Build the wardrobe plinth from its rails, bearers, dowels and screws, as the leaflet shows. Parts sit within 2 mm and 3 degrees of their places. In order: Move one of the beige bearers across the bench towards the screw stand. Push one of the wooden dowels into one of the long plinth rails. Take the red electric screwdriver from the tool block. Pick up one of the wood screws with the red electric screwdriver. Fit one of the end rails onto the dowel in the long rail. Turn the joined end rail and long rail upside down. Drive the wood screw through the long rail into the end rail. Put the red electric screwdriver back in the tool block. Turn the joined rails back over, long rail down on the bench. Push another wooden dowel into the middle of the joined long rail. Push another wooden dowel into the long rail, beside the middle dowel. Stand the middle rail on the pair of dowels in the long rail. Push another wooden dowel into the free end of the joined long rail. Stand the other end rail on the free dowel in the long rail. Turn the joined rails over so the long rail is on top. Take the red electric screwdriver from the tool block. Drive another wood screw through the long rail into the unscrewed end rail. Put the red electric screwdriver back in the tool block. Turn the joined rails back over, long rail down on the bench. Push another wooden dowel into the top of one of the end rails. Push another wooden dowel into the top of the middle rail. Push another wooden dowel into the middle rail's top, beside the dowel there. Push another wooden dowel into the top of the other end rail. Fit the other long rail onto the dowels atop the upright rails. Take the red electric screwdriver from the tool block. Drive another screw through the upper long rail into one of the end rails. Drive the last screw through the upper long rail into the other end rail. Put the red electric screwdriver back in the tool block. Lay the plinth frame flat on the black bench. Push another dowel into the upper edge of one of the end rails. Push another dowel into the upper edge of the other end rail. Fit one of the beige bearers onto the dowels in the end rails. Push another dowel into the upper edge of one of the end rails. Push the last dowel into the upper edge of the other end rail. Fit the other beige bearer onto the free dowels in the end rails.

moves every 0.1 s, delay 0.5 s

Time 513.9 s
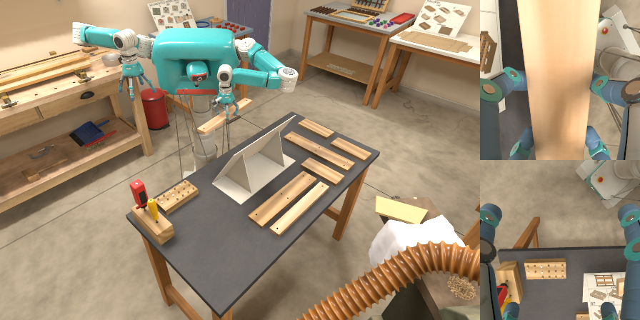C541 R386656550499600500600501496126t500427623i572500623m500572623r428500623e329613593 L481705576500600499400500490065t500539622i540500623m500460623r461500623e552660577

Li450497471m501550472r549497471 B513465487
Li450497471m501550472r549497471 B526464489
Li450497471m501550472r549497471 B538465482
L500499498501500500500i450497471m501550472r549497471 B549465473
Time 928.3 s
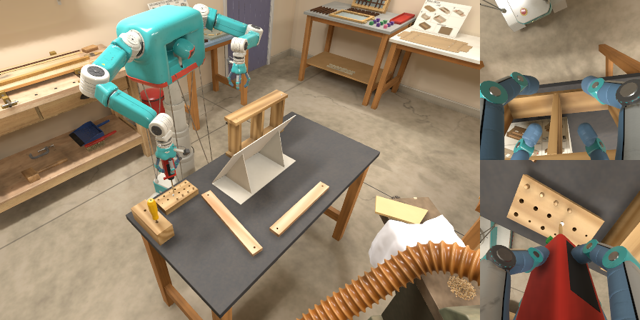C541 R426709482499600502413500451035t500478622i523500622m500526622r474500622e366626506 L499690629499600501514499599056t500535623i534500623m500465623r465500623e519646696

R497500500
R495503500499500501500
R495504500
R498504501
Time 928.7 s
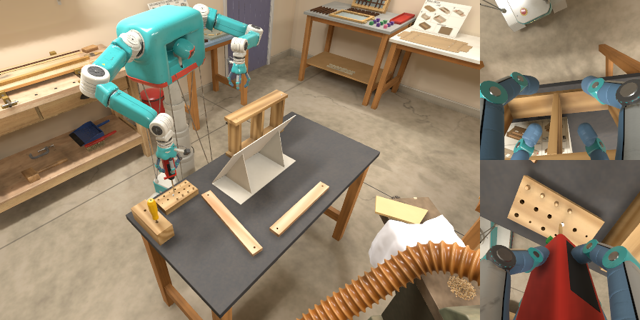C541 R427709482499600502413500451035t500478622i523500622m500526622r474500622e367626506 L499690629499600501514499599056t500535623i534500623m500465623r465500623e519646696

R499504501
R500503501
R499502500
hold
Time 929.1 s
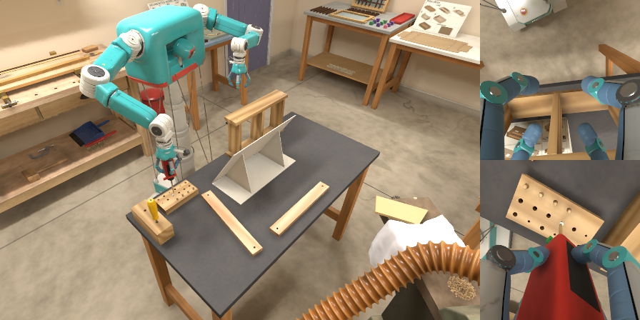C541 R426710481498600501413499451035t500478622i523500622m500526622r474500622e366627506 L499690629499600501514499599056t500535623i534500623m500465623r465500623e519646696

hold
R499499501
R499494501
R499487500
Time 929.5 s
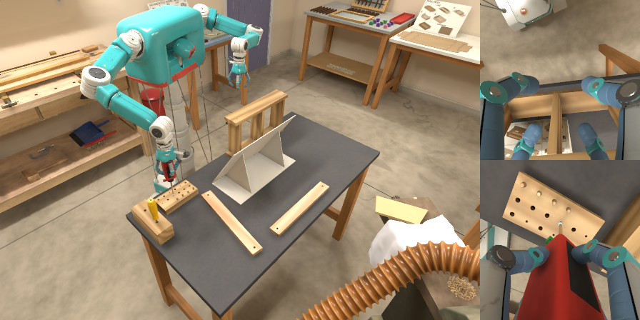C541 R426713482498600501413499451035t500478622i523500622m500526622r474500622e367628506 L499690629499600501514499599056t500535623i534500623m500465623r465500623e519646696

R500478501
R500473501
R499475501
R499480500
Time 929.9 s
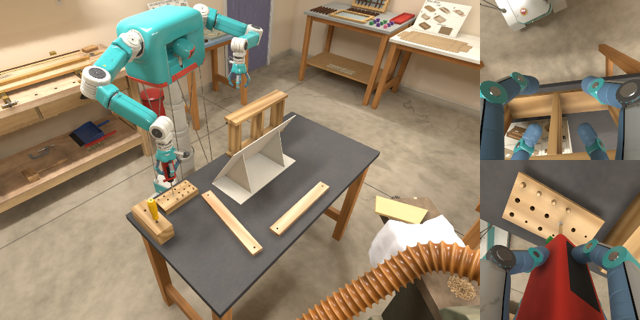C541 R426713481498600501413499451035t500478622i523500622m500526622r474500622e367628506 L499690629499600501514499599056t500535623i534500623m500465623r465500623e519646696

R500488500
hold
R499497501
hold
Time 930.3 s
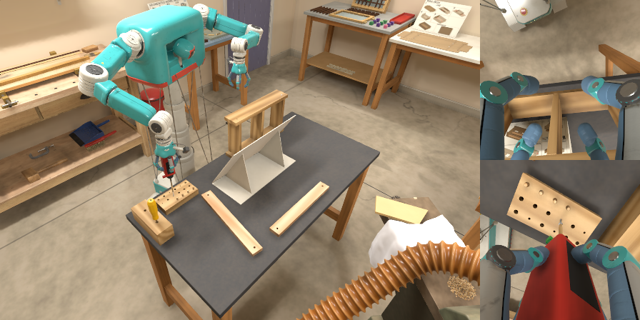C541 R426704482498600501413499451035t500478622i523500622m500526622r474500622e365623506 L499690629499600501514499599056t500535623i534500623m500465623r465500623e519646696

R501496502500501500500
R509489506501502499500
R520480512503503498500
R532470520504504498500
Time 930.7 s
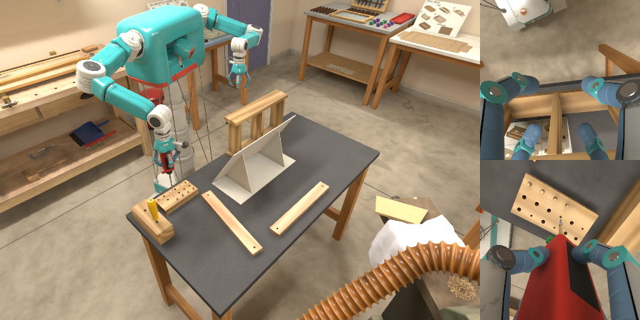C541 R426701481498600501413499451035t500478622i523500622m500526622r474500622e364622507 L499690629499600501514499599056t500535623i534500623m500465623r465500623e519646696

R541463526505506498500
R546460529505507498500
R546460531505507498500
R546460534505506499500
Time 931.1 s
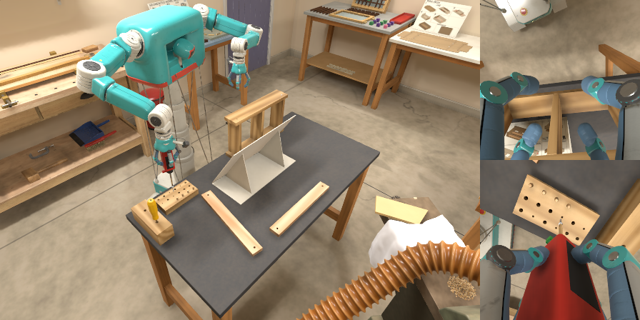C541 R428699482499600502412500452035t500478622i523500622m500526622r474500622e365622506 L499690629499600501514499599056t500535623i534500623m500465623r465500623e519646696

R545461536505506500500
R544462538504507500500
R542462540503507501500
R540462542501506501500e543485513
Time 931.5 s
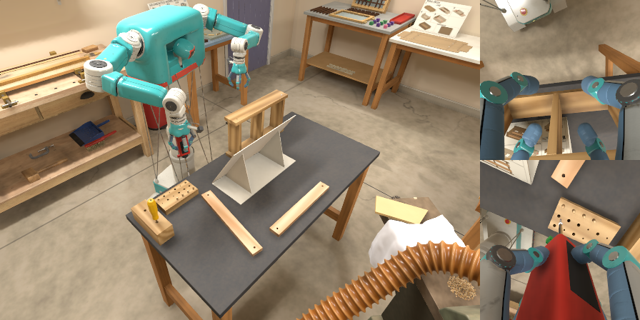C541 R447683494503600509408506461035t500478622i523500622m500526622r474500622e378620506 L499690629499600501514499599056t500535623i534500623m500465623r465500623e519646696

R538463545500507502500
R536463548500508502500
R534463550499508502500t500533477i458501465
R530467552496509503500
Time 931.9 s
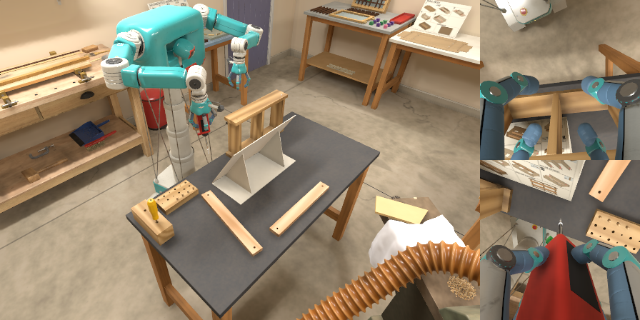C541 R465669507504599515405509469035t500478622i523500622m500526622r474500622e391618507 L499690629499600501514499599056t500535623i534500623m500465623r465500623e519646696

R526472556494510503500
R522485557492511503500
R517499553492511502500
R509513535494507501500
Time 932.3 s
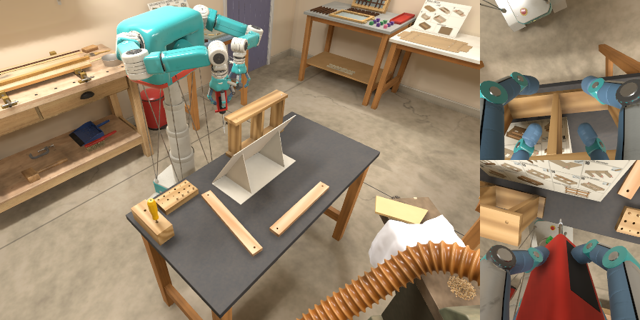C541 R484652529503599515402506481035t500478622i523500622m500526622r474500622e414610517 L499690629499600501514499599056t500535623i534500623m500465623r465500623e519647696

R503521515
R499515503500501500500
hold
hold
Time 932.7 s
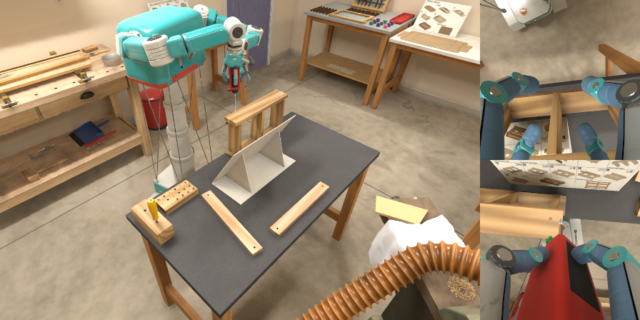C541 R494644549500600507400500494035t500478622i523500622m500526622r474500622e426605527 L499690629499600501514499599056t500535623i534500623m500465623r465500623e519647696

hold
hold
R499498500
R498498499
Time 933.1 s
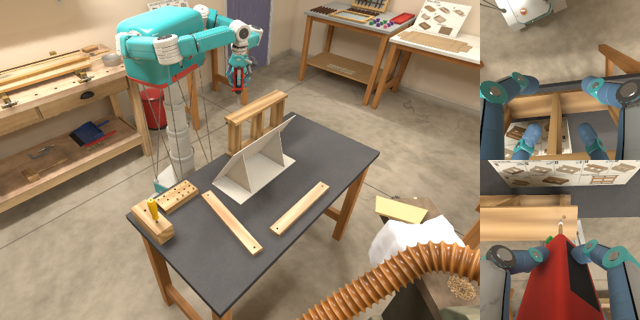C541 R497651558499600502400499501035t500478622i523500622m500526622r474500622e432607531 L499691629499600501514499599056t500535623i534500623m500465623r465500623e519647696

hold
hold
hold
R497500499
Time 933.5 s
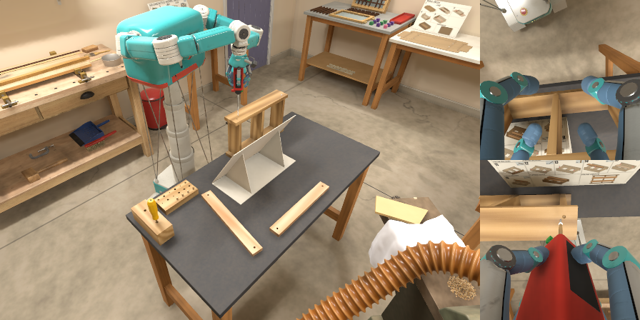C541 R497651558499600502400499501035t500478622i523500622m500526622r474500622e431607531 L499690629499600501514499599056t500535623i534500623m500465623r465500623e519647696

R496504497
R497506497
R498506499
R499507501499500501500
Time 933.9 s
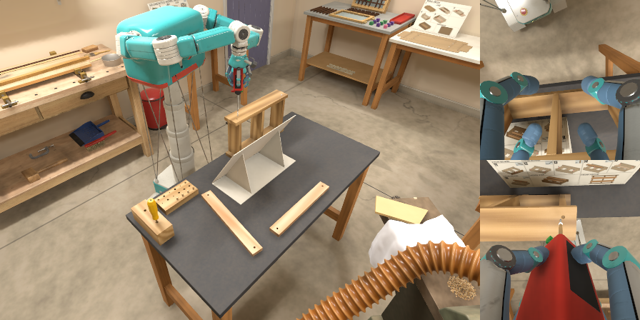C541 R497651558499600502400499501035t500478622i523500622m500526622r474500622e431607531 L499690629499600501514499599056t500535623i534500623m500465623r465500623e519647696

R499506501
R499502501500500500500
hold
hold
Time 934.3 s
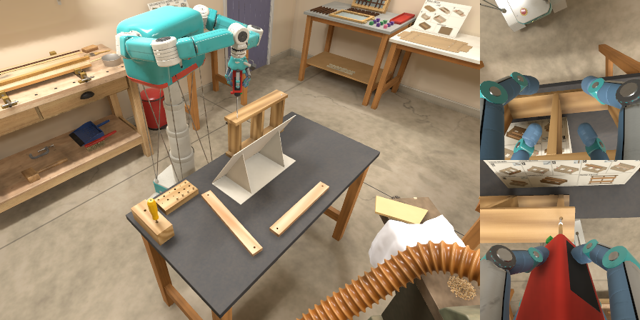C541 R496654557499600502400499501035t500478622i523500622m500526622r474500622e430608529 L499690629499600501514499599056t500535623i534500623m500465623r465500623e519647696

hold
hold
hold
hold
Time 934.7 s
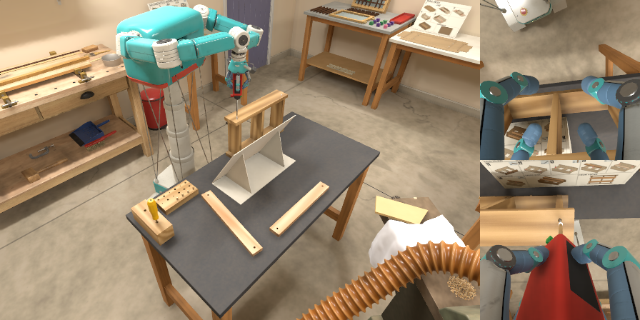C541 R496657557498600502400498501035t500478622i523500622m500526622r474500622e431610530 L499690629499600501514499599056t500535623i534500623m500465623r465500623e519647696

Ri458501466m500455461r545501464
hold
Ri458501465r545501464
hold
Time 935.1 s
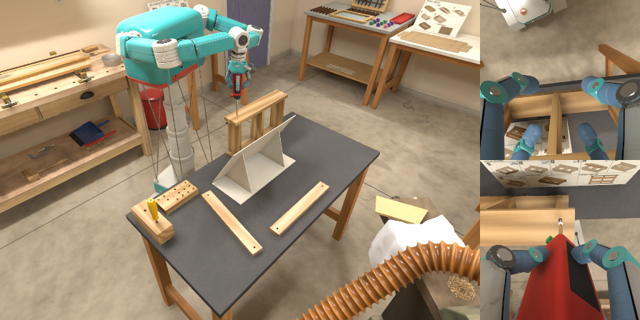C541 R496657557498600502400498501035t500478622i523500622m500526622r474500622e431610530 L499690629499600501514499599056t500535623i534500623m500465623r465500623e519647696

R499498501
R499501501
R499504501
R498506501
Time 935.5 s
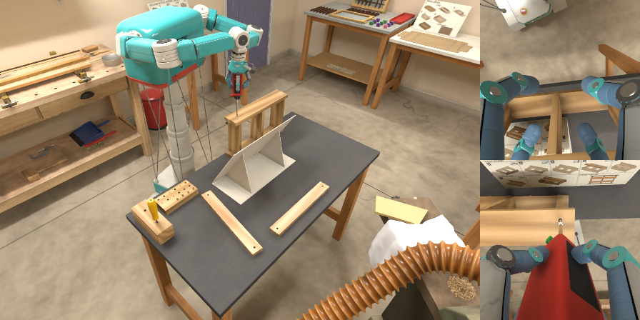C541 R496657557498600502400498501035t500478622i523500622m500526622r474500622e431609530 L499690629499600501514499599056t500535623i534500623m500465623r465500623e519647696

R498505501
R499502501
hold
hold
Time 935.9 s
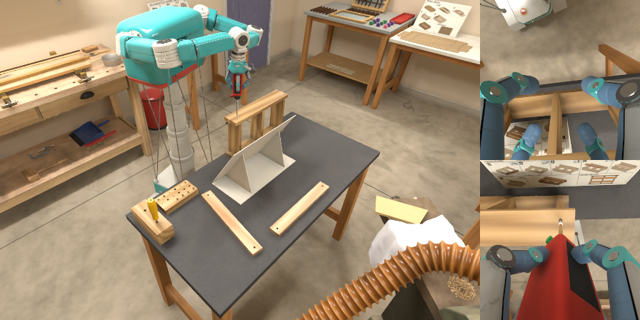C541 R496658557498600502400498501035t500478622i523500622m500526622r474500622e431610529 L499690629499600501514499599056t500535623i534500623m500465623r465500623e519647696

hold
R498502500
R498505501
R498508500
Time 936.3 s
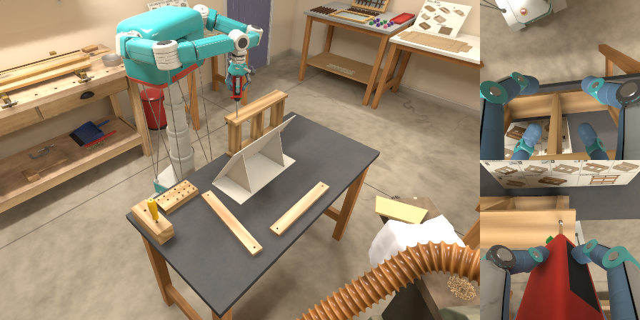C541 R496659557499600501400499501034t500478622i523500622m500526622r474500622e431611529 L499690629500600501514499599056t500535623i534500623m500465623r465500623e519647696

R499511500
R499512499
R499514499t500534476m500455465
R498514499
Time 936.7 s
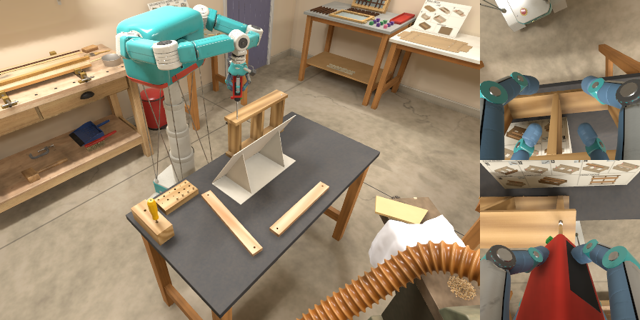C541 R496659557499600501400499501034t500478622i523500622m500526622r474500622e431611529 L499690629499600501514499599056t500535623i534500623m500465623r465500623e519647696

R498515499
hold
R499515499
R499516499
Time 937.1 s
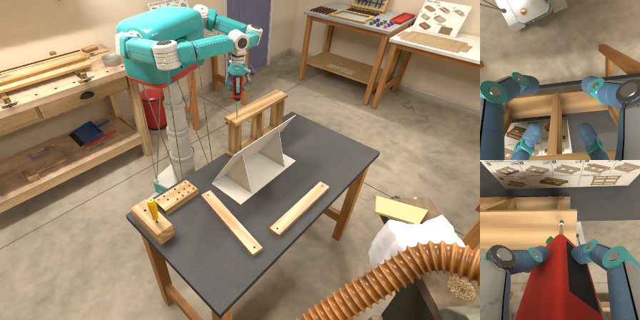C541 R496660558500600501400500501034t500478622i523500621m500526622r474500622e431611529 L498690629500600501514499599056t500535623i534500623m500465623r465500623e519647696

hold
hold
R498515499
R498515499
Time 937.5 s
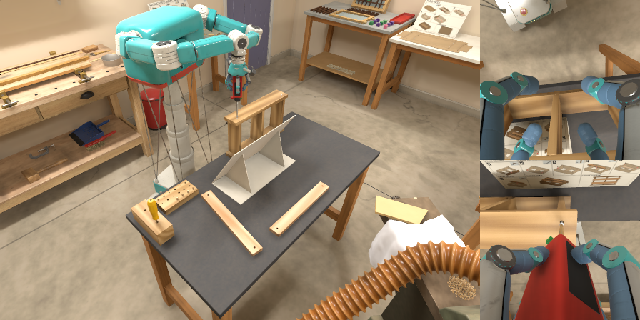C541 R496660558500600501400500501034t500478622i522500621m500526622r474500622e431611529 L498690629500600501514499599056t500535623i534500623m500465623r465500623e519647696

hold
R498516498
hold
hold
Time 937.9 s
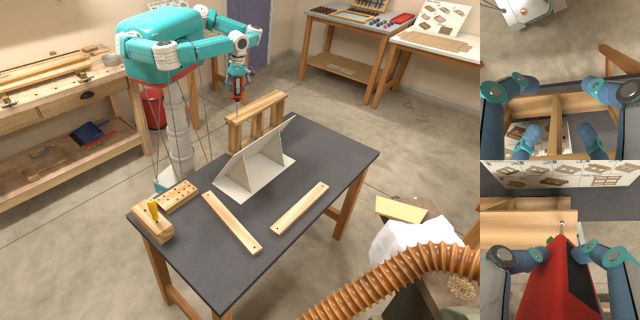C541 R496660558500600501400500501034t500478622i522500621m500526622r474500622e431612529 L498690629500600501514499599056t500535623i534500623m500465623r465500623e519647696

R499515499
R499515499
R498515499
R498516499
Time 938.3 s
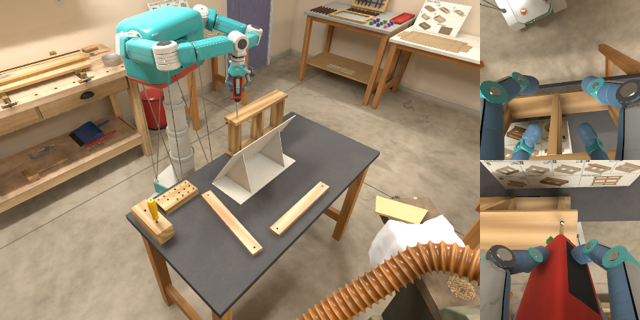C541 R496661558500600501400500501034t500478622i522500621m500526622r474500622e430612529 L498690629500600501514499599056t500535623i534500623m500465623r465500623e519647696

hold
hold
hold
R498516498
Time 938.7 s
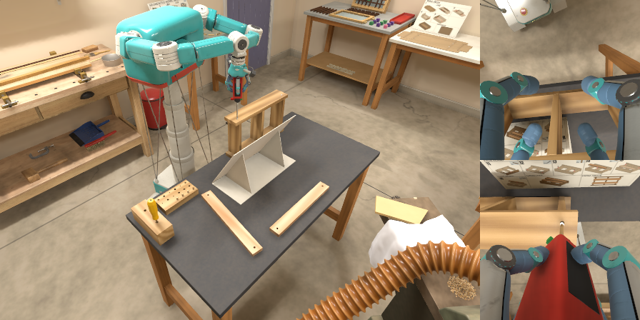C541 R496661558500600501400500500034t500478622i522500621m500526622r474500622e431612529 L498690629500600501514499599056t500535623i534500623m500465623r465500623e519647696

hold
hold
hold
R499516499
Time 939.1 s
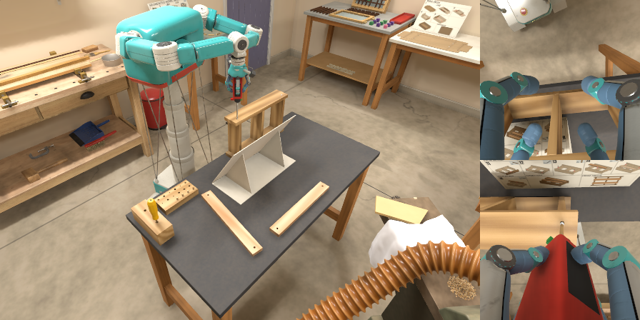C541 R496661558500600501400500500034t500478622i522500621m500526622r474500622e431612529 L498690629500600501514499599056t500535623i534500623m500465623r465500623e519647696

hold
hold
R498516498
hold
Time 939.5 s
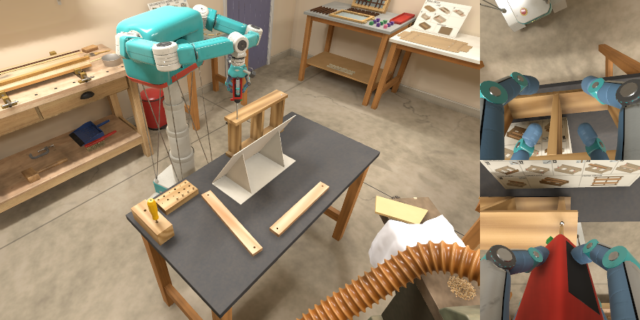C541 R496662558500600501400500500034t500478622i522500621m500526622r474500622e430612529 L498690629500600501514499599056t500535623i534500623m500465623r465500623e519647696

hold
R498516499
hold
hold
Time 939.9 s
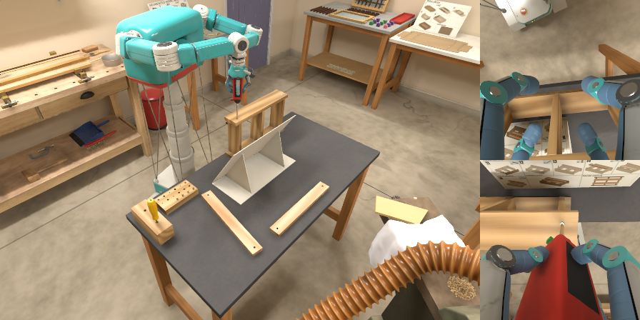C541 R496662558500600501400500500034t500478622i522500621m500526622r474500622e431613529 L498690629500600501514499599056t500535623i534500623m500465623r465500623e519647696

R498516498
hold
hold
R498516499
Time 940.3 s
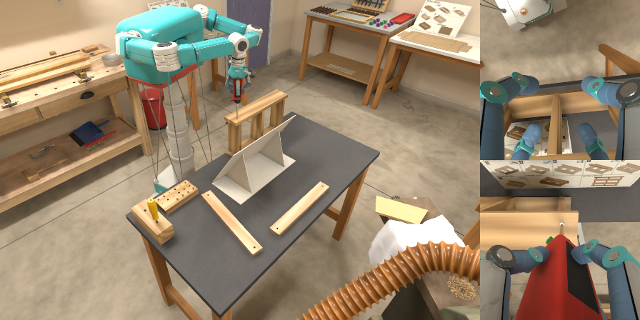C541 R496663558500600501400500500034t500478622i522500621m500526622r474500622e431613529 L498690629500600501514499599056t500535623i534500623m500465623r465500623e519647696

hold
hold
hold
R498516498
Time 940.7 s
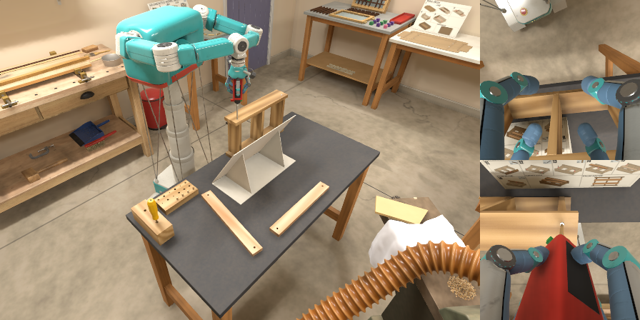C541 R496663558500600501400500500034t500478622i522500621m500526622r474500622e431613529 L498690629500600501514499599056t500535623i534500623m500465623r465500623e519647696

hold
hold
hold
hold
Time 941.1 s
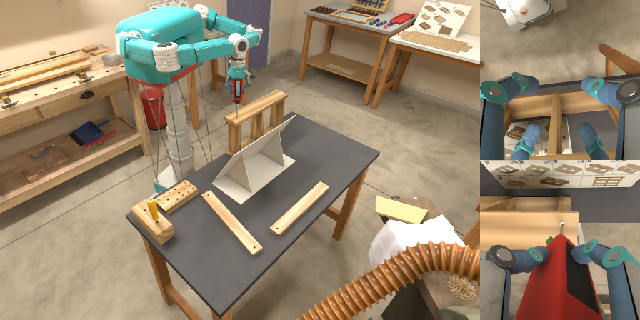C541 R496663558500600501400500499034t500478622i522500621m500526622r474500622e431613529 L498690629500600501514499599056t500535623i534500623m500465623r465500623e519647696

hold
R498517498
hold
hold
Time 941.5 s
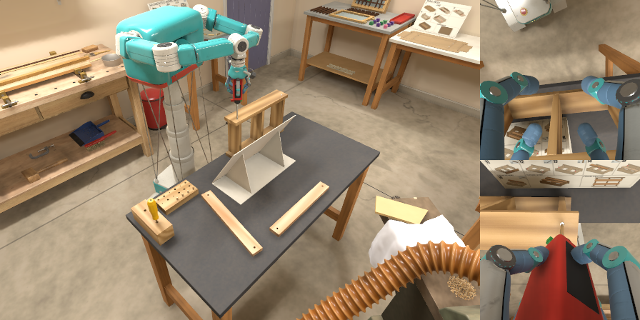C541 R496663558500600501400500499034t500478622i522500621m500526622r474500622e431613529 L498690629500600501514499599056t500535623i534500623m500465623r465500623e519647696

R498516498
hold
hold
R498505498
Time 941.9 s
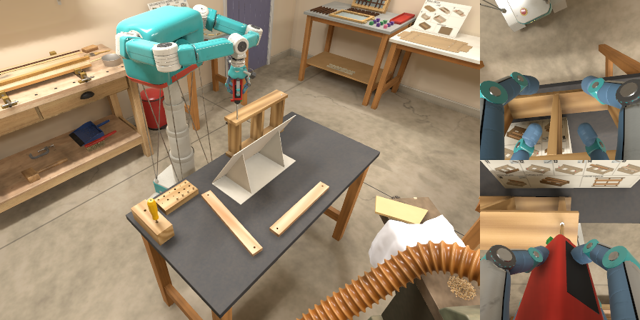C541 R496663558500600501400500498034t500478622i522500621m500526622r474500622e431613529 L498690629500600501514499599056t500535623i534500623m500465623r465500623e519647696

R496494496
R487484485500499501500
R475477473500494500500
R463481461500491500500
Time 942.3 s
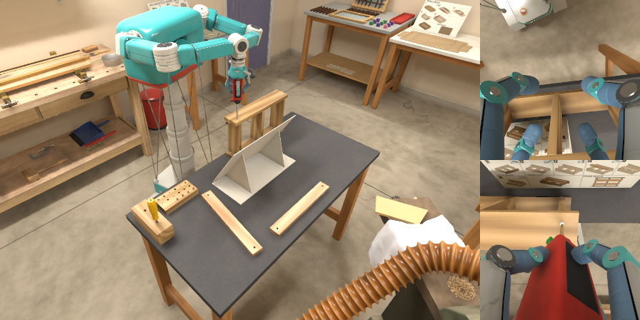C541 R496663558500600501400500499034t500478622i522500621m500526622r474500622e431613529 L498690629500600501514499599056t500535623i534500623m500465623r465500623e519647696

R457491453500489500500
R456498450500488500500
R457500450500487500500
R456503451500487501500e451497481
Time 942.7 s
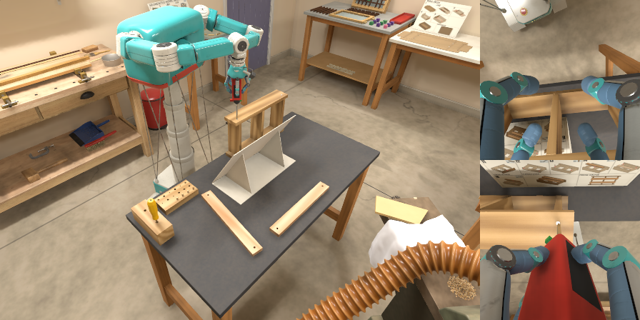C541 R493659553498600501400498497035t500478622i523500622m500526622r474500622e425610524 L499691629499600501514499599056t500535623i534500623m500465623r465500623e519647696

R455505451500487501500
R455508451500487500500m500455463
R456511451500487500500
R457513451499487500500
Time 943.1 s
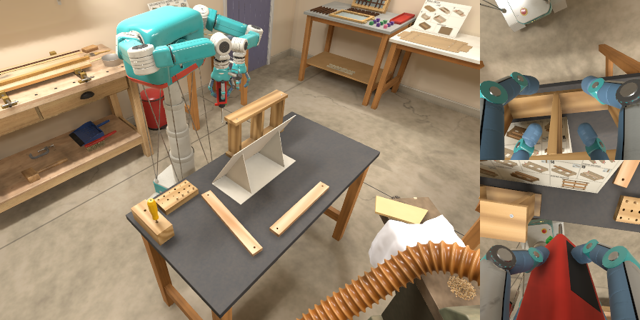C541 R475657533499600501402499480035t500478622i523500622m500526622r474500622e404610512 L499690629499600501514499599056t500535623i534500623m500465623r465500623e519647696

R457514452499488501500
R457515452499488501500
R457517452500488500500
R457520453500487500500
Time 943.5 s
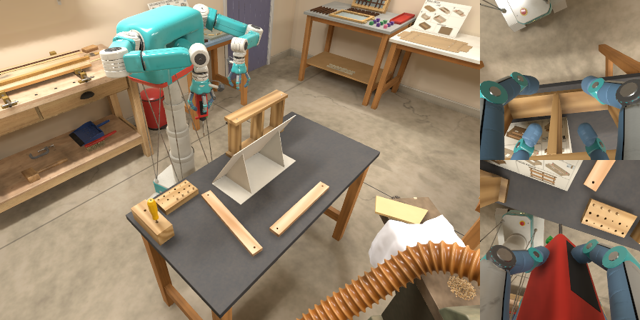C541 R458660515498600501407498463035t500478622i523500622m500526622r474500622e387610508 L499690629499600501514499599056t500535623i534500623m500465623r465500623e519646696

R458522454499487500500
R459524455499488500500
R459526455499488501500
R460528456500488501500
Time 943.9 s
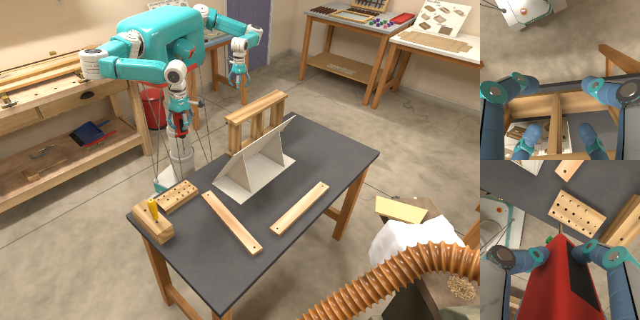C541 R437668491497600500417497445035t500478622i523500622m500526622r474500622e367611507 L499690629499600501514499599056t500535623i534500623m500465623r465500623e519646696

R462529459500489500500e501512498
R469532467499491500500e504514498
R478534477499493500500e508518497
R488532488
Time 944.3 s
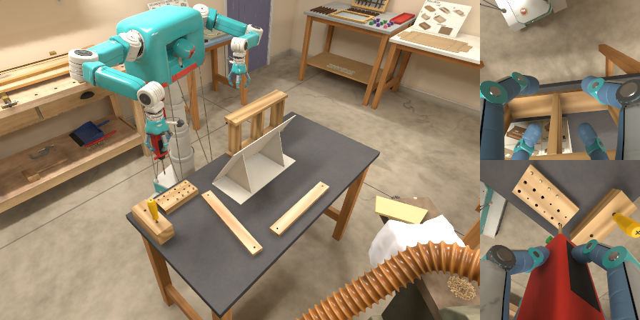C541 R419679471497600499428497431035t500478622i523500622m500526622r474500622e360613508 L499690629499600501514499599056t500535623i534500623m500465623r465500623e519646696

R495525496
R498513500
hold
hold
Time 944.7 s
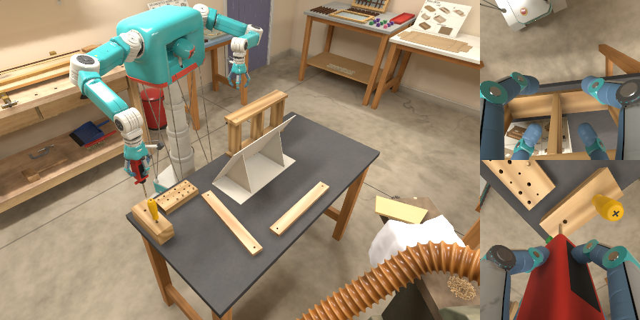C541 R404693454497600499439497421035t500478622i523500622m500526622r474500622e361620507 L499690629500600501514499599056t500535623i534500623m500465623r465500623e519647696

hold
R500498502
R501499504501499499500
R500502504
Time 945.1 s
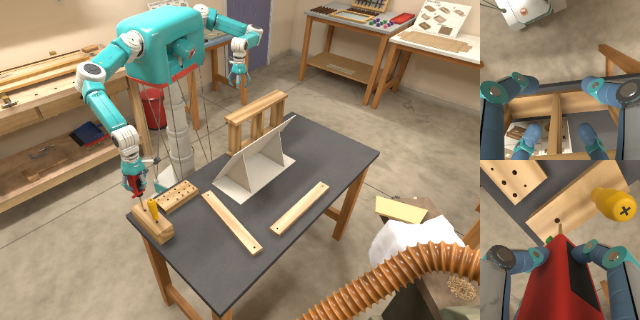C541 R402703452497600499441498420035t500478622i523500622m500526622r474500622e363624507 L499690629499600501514499599056t500535623i534500623m500465623r465500623e519647696

R499505502
R500507501
R500506500
hold
